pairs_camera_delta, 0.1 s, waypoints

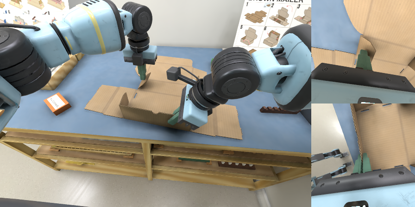R 51 48 401, -42 49 76, 22 -76 61, 3. L -51 -110 544, 2 66 75, 98 14 -15, 0. Base. Camera 1266, 0 -66 -75

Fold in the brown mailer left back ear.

R: position x=+0 y=+0 z=+0 rotation rx=-0.2 ry=+0.2 rz=-0.1 grip=-3 | L: position x=-14 y=-11 z=-9 rotation rx=-0.2 ry=+1.4 rz=-1.2 | base forward=+0 left=+0 turn_left=+0.0
